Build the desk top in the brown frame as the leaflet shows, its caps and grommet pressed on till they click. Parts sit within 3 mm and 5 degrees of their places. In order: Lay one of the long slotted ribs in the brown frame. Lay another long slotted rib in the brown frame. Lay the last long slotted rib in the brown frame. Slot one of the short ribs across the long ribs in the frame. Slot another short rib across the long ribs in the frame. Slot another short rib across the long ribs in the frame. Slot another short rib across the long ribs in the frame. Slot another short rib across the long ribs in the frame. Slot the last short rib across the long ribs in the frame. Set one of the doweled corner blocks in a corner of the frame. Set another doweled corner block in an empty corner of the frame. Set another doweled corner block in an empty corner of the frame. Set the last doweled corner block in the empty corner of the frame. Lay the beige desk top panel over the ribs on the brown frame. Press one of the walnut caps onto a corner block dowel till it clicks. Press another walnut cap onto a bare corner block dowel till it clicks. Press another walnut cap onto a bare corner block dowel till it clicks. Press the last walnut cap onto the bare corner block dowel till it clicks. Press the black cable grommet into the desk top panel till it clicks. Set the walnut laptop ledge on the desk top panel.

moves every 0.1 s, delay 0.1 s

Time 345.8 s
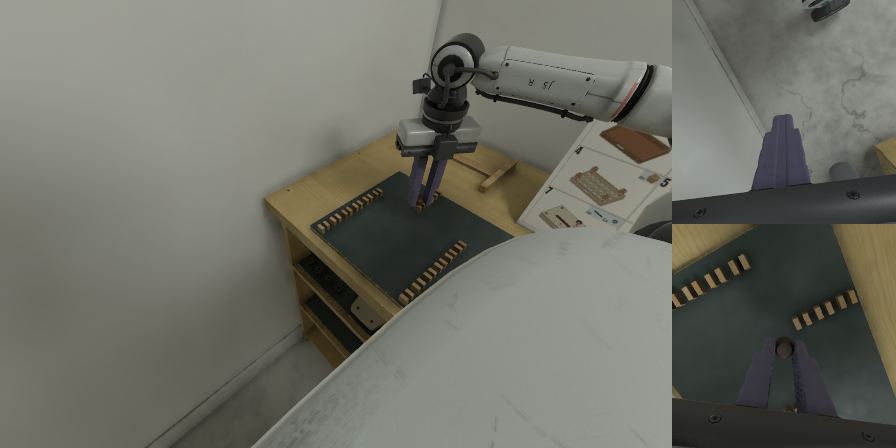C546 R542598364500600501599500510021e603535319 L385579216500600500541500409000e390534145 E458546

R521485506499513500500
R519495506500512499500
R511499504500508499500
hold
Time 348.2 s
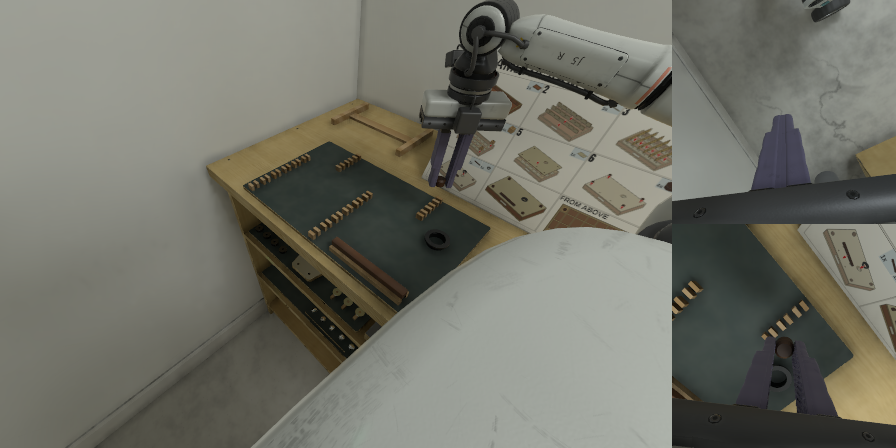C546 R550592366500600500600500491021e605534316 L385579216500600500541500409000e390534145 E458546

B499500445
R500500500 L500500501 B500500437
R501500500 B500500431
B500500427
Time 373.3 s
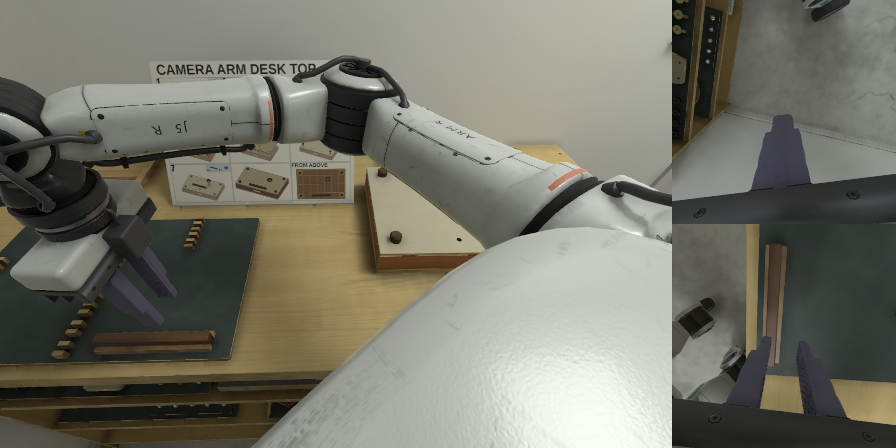C546 R432595297501600500502500600030e499537327 L385579216500600500541500409000e390534145 E458546

R477514491500495502500
R492517498
R499512501
hold
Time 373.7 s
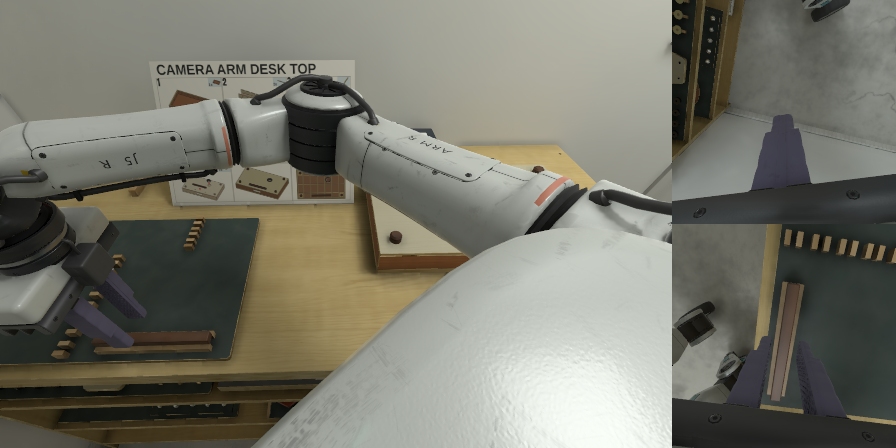C546 R426600294500600500497500600030e495540323 L385579216500600500541500409000e390534145 E458546

hold
hold
R499509501
R498518501
R499521500
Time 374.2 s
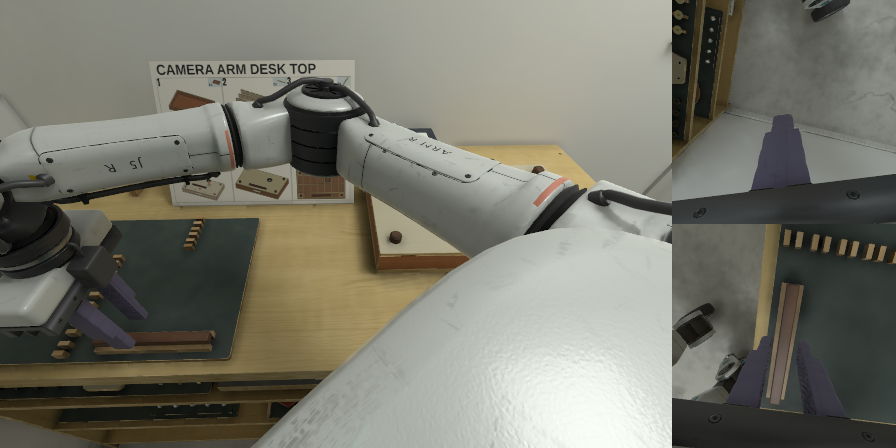C546 R426603294500600500497500600030e495542323 L385579216500600500541500409000e390534145 E458546

R500519500
R500512500
hold
hold
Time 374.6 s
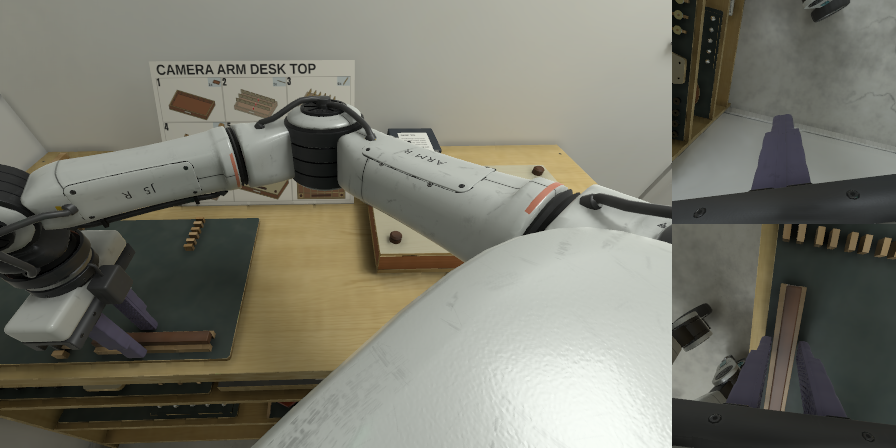C546 R425610294500600500497500600030e495544323 L385579216500600500541500409000e390534145 E458546

R500499500500500500470
hold
hold
hold
hold
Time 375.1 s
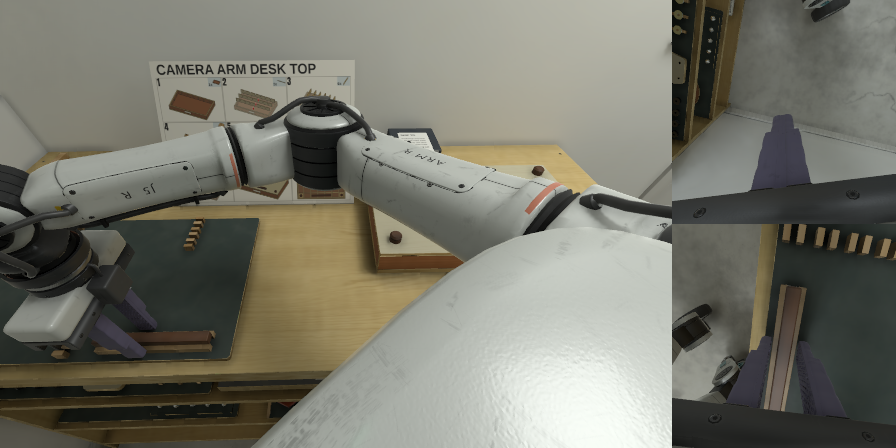C546 R425609294500600500497500600015e495544323 L385579216500600500541500409000e390534145 E458546

hold
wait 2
R500490500
R500479500
R500467500
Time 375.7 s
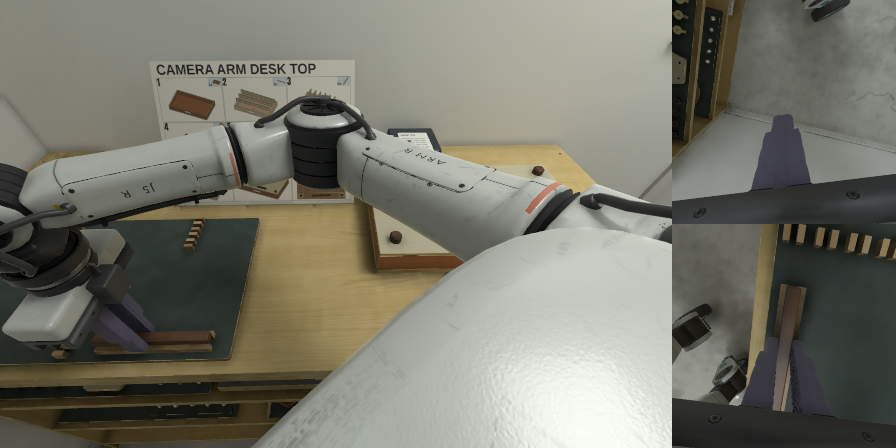C546 R425606294500600500497500600015e495542323 L385579216500600500541500409000e390534145 E458546

R503462501
R514465505
R529474510
R545486515
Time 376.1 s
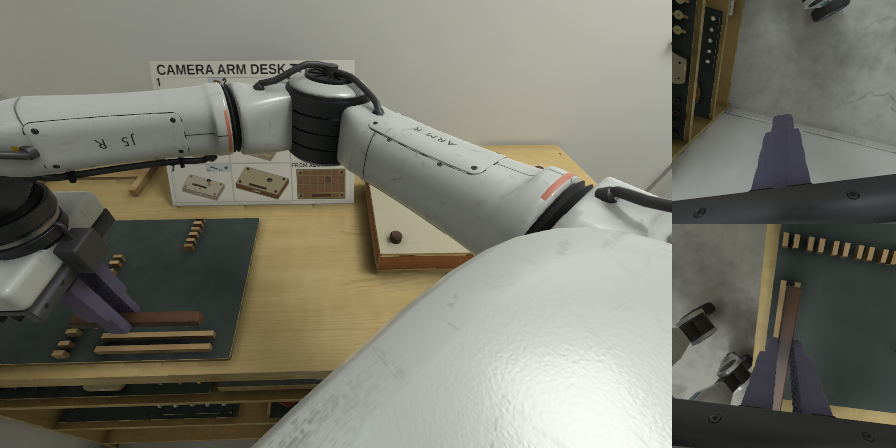C546 R430591296499600501497499600015e500535328 L385579216500600500541500409000e390534145 E458546

R557496519
R562500521499501499500
R563501521
R563501522
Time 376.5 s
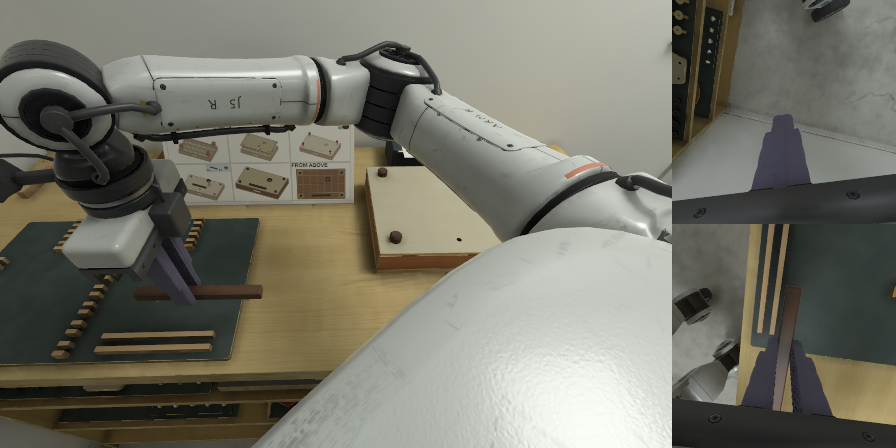C546 R454589304498600500498500600015e524536340 L385579216500600500541500409000e390534145 E458546

R563501524
R561501527
R559500530
R558500532
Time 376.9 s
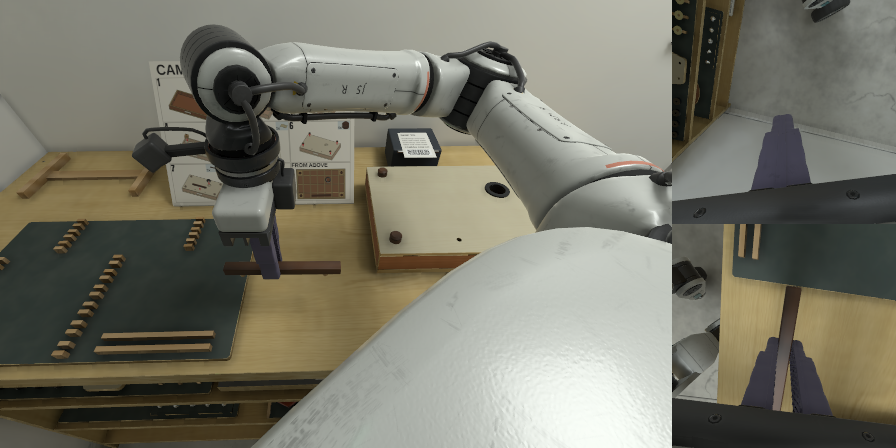C546 R481589315499600500498500600015e554538342 L385579216500600500541500409000e390534145 E458546

R557501534
R557501535
R557500534
R558500529
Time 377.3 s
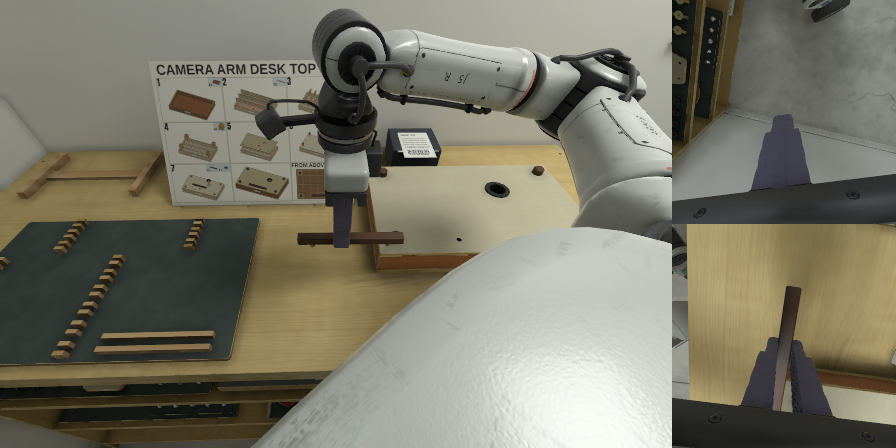C546 R506589330499600500498500600015e584537333 L385579216500600500541500409000e390534145 E458546

R561500524
R563500519
R564499514500501499500
R565499509e540495450
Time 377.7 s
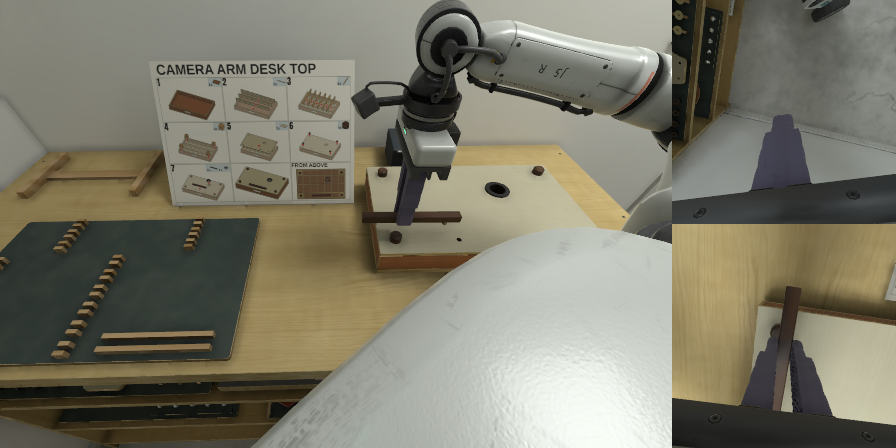C546 R533589340499600500498500600015e607533314 L385579216500600500541500409000e390534145 E458546

R564500504e533498449
R558502500e527500451
R549504499
R530511499
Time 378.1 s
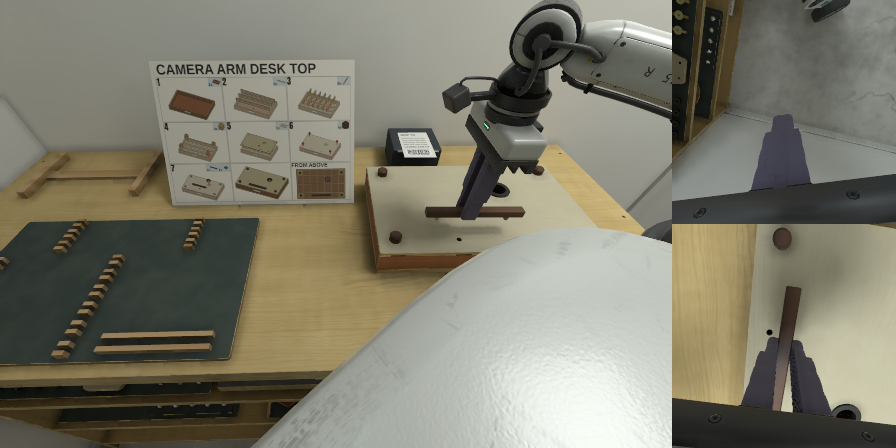C546 R560589342499600500499500600015e619533292 L385579216500600500541500409000e390534145 E458546

R512516499
R502511500
R500504500
hold
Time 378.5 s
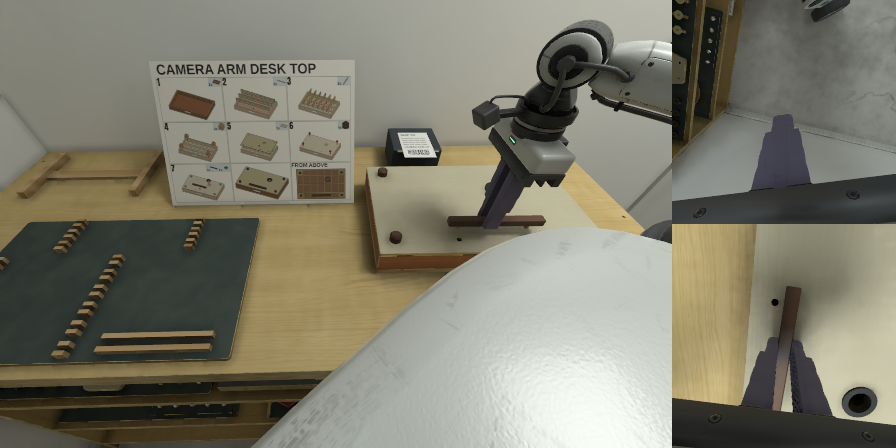C546 R566594341500600500499500600015e620532290 L385579216500600500541500409000e390534145 E458546

hold
hold
R500500498
R500501496
R500501494
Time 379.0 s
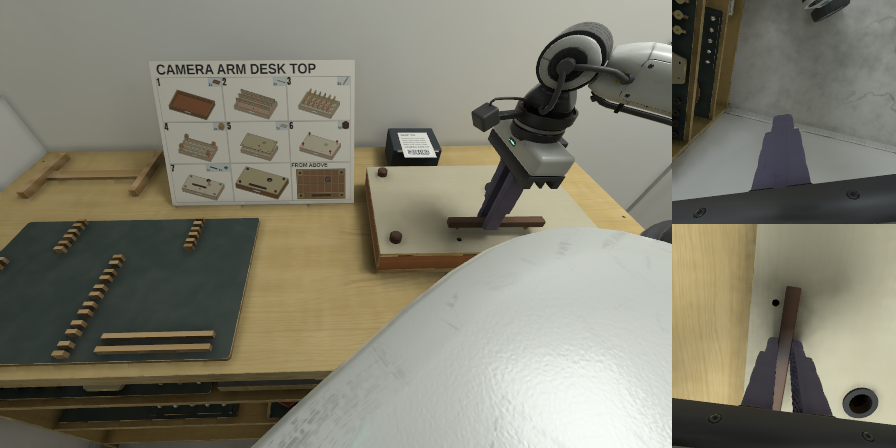C546 R566594341500600500499500600015e620532289 L385579216500600500541500409000e390534145 E458546

R500501494
R500502495
R500502495500499501500
R500501494
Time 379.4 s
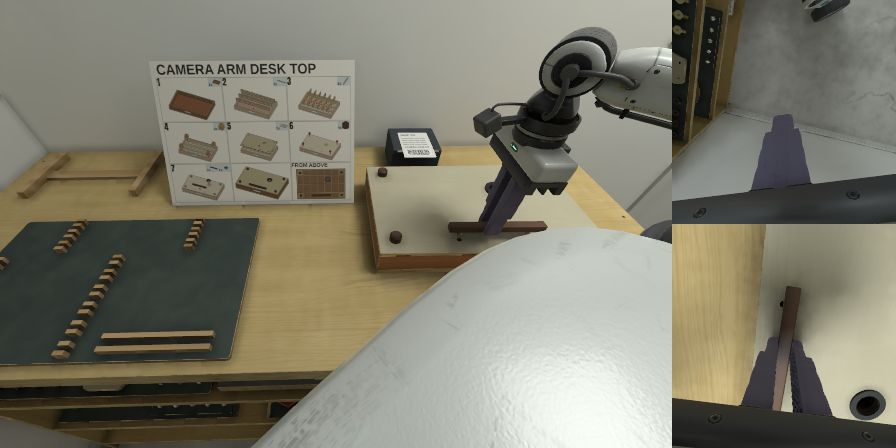C546 R566595338499600500498500600015e621532287 L385579216500600500541500409000e390534145 E458546

R500501495
R500503498
R500504500
R500504501
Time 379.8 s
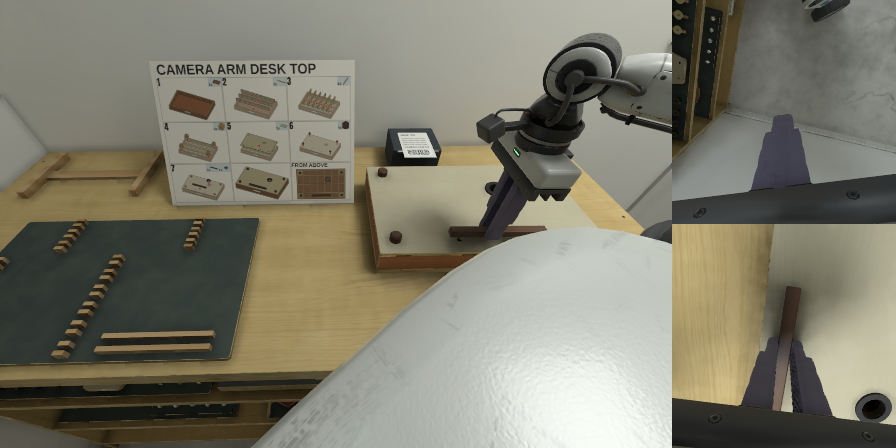C546 R566597337499600500498500600015e621532285 L385579216500600500541500409000e390534145 E458546

R500504500
R500504500501500500500
R500505500
R500506500
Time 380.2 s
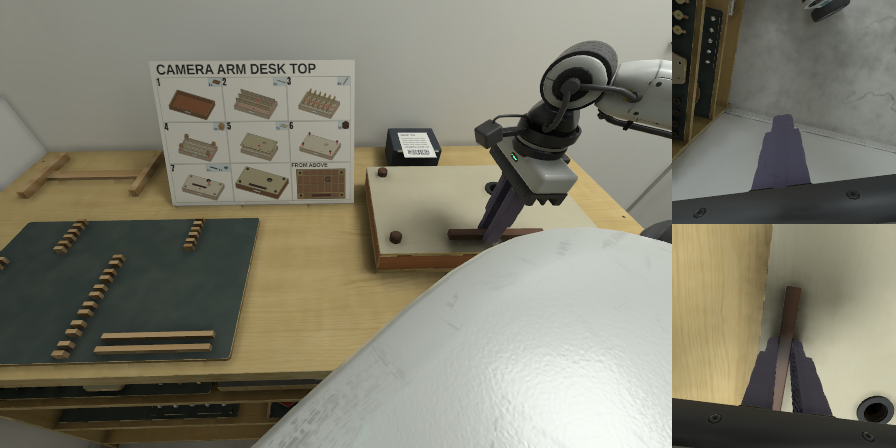C546 R566598337499600501498499600015e621531285 L385579216500600500541500409000e390534145 E458546

R500504500
R500502500
hold
hold
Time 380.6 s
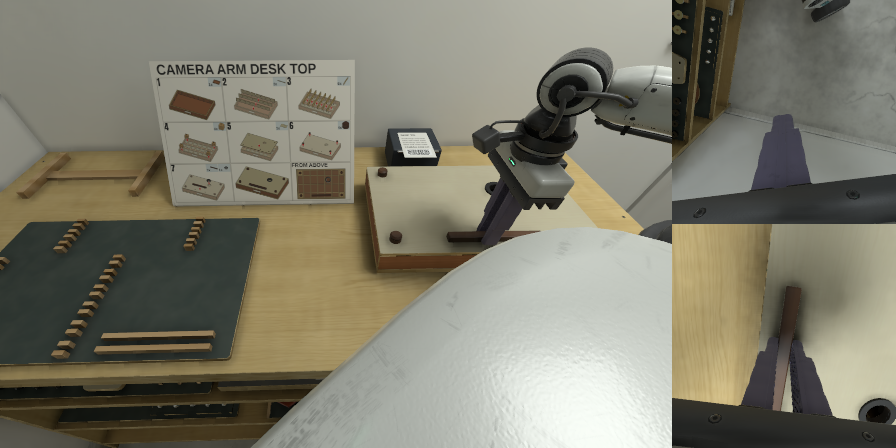C546 R566599337500600501498499600015e621531285 L385579216500600500541500409000e390534145 E458546

R500500500500500500500
hold
hold
hold
R500500500500500500515
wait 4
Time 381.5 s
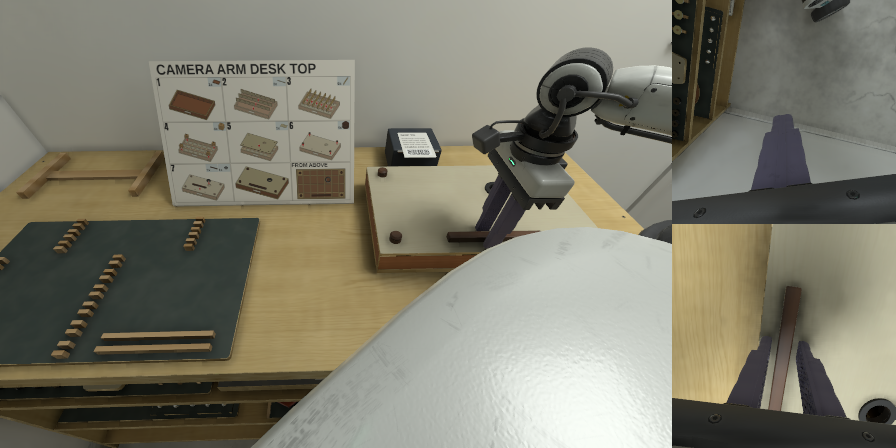C546 R566599337500600501498499600030e621531285 L385579216500600500541500409000e390534145 E458546

hold
R500490500
R500478500500500500540
R500467500500500500540
R500459500499500500540
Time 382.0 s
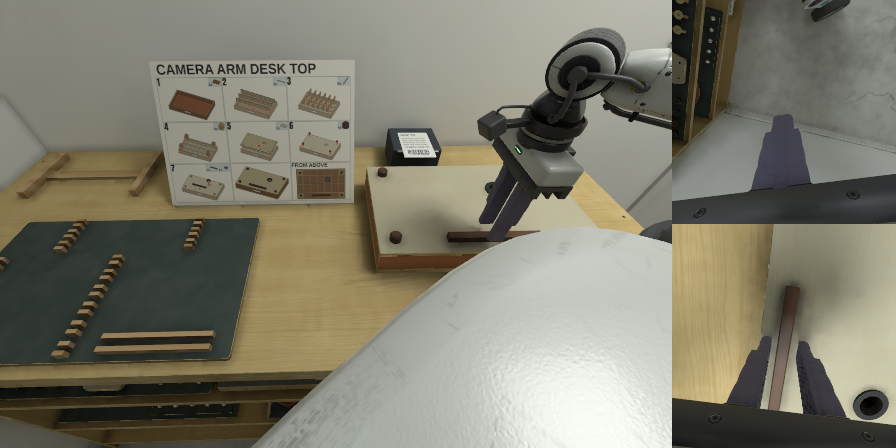C546 R566591337499600501498499600044e621531285 L385579216500600500541500409000e390534145 E458546

R500454501499500500540e497492509
R500454500499500500540e496481507
R500463500499500499540e497481505
R500474500499500499540e497485504
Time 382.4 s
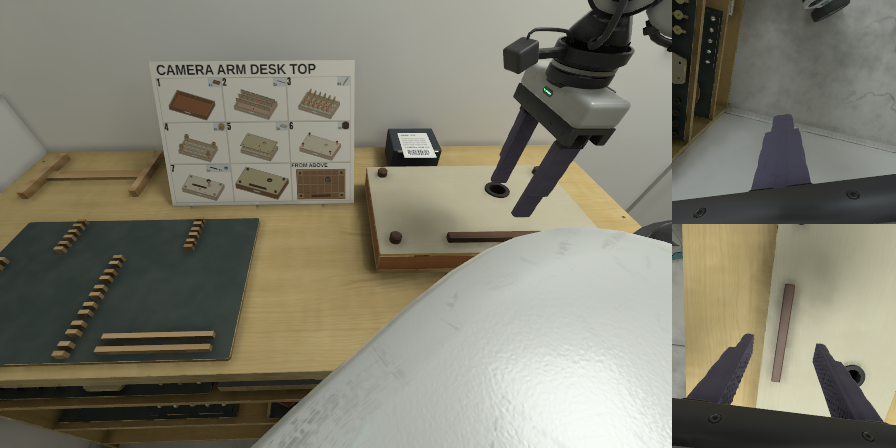C546 R566572337500600500498500600089e619525288 L385579216500600500541500409000e390534145 E458546

R500487500500500500539
hold
R500500500
hold
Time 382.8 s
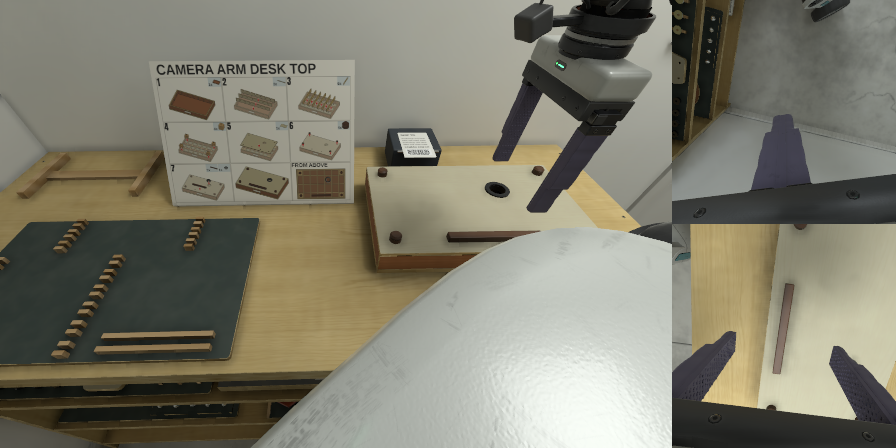C546 R566568337500600500498500600124e619523289 L385579216500600500541500409000e390534145 E458546

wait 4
L500500500500500500540
L500500500500500500540
L500500500500500500540
L500500500500500500540
L500500500500500500540
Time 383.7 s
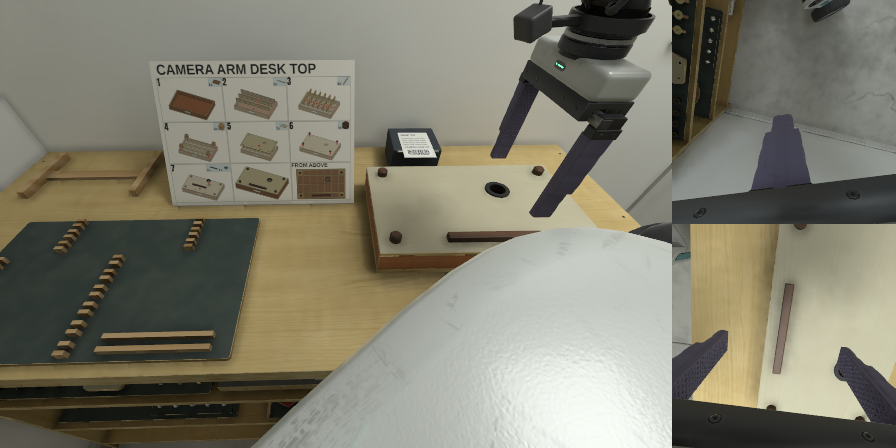C546 R566568337500600500498500600128e619523289 L385579216500600500541500409023e390534145 E458546

L500500500500500500540
L500500500500500500540
L500500500500500500540
L500500500500500500540
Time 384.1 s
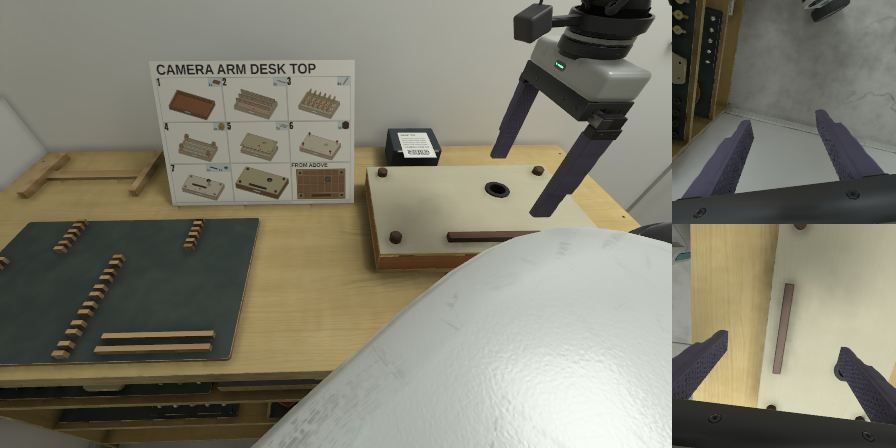C546 R566568337500600500498500600128e619523289 L385579216500600500541500409093e390534145 E458546

L500500500500500500535
hold
hold
hold
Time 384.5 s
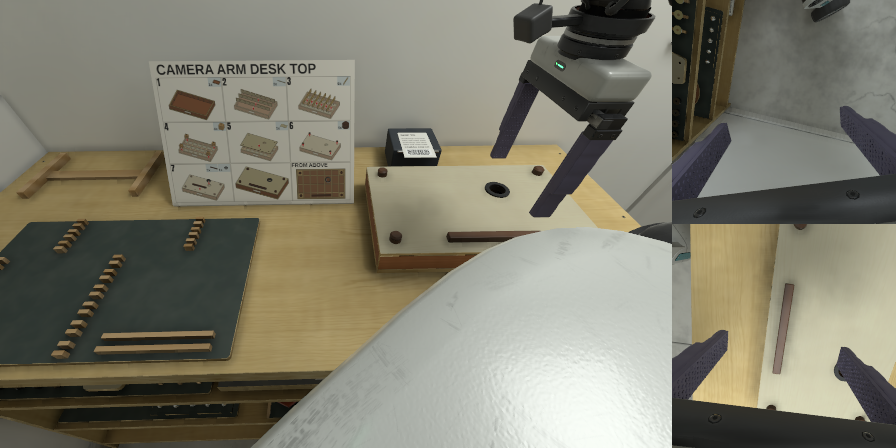C546 R566568337500600500498500600128e619523289 L385579216500600500541500409128e390534145 E458546

hold
hold
hold
hold
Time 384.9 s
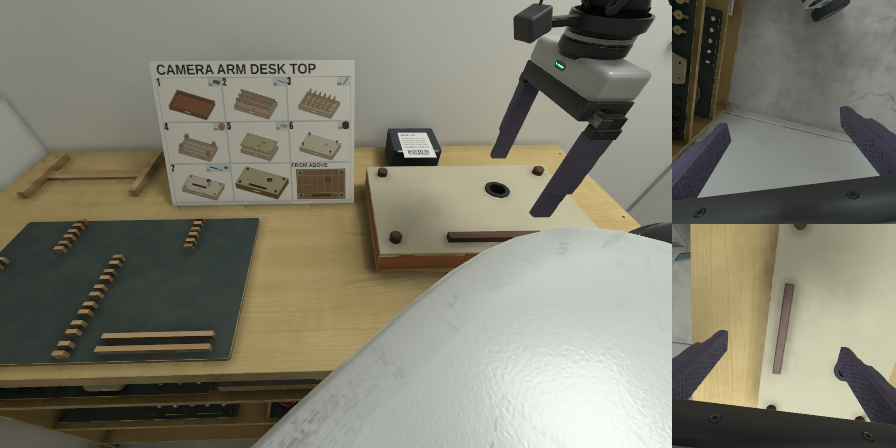C546 R566568337500600500498500600128e619523289 L385579216500600500541500409128e390534145 E458546

hold
hold
hold
hold
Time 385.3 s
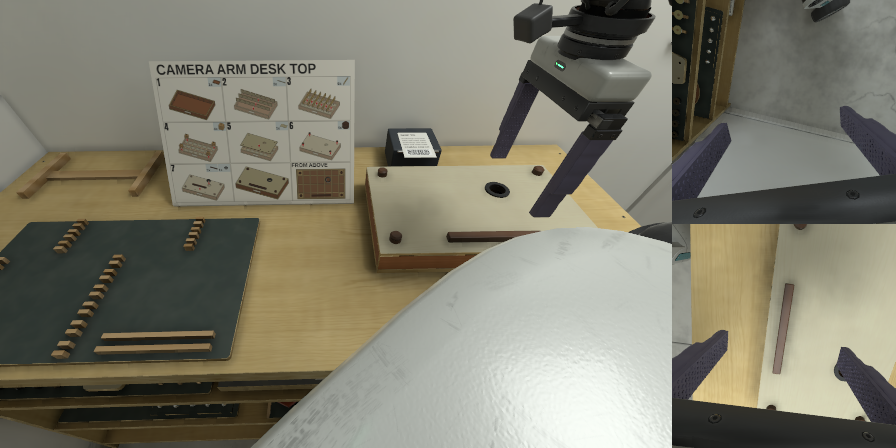C546 R566568337500600500498500600128e619523289 L385579216500600500541500409128e390534145 E458546

done
